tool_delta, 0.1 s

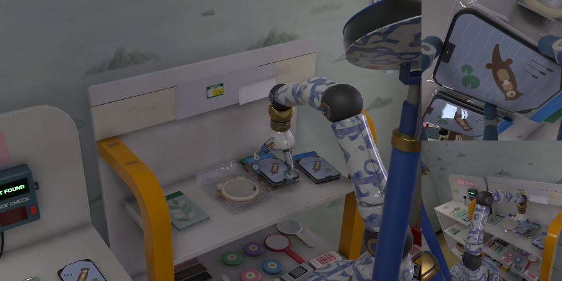R 195 885 1470, 0 100 0, -44 0 90, 109, tips 0 -64 148, 55 29 147, -54 28 146. Base. Camera 950, -1 47 88, 100 2 0

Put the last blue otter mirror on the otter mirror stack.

R440503500500499503485t500507500i482494500m518495500 B500500500
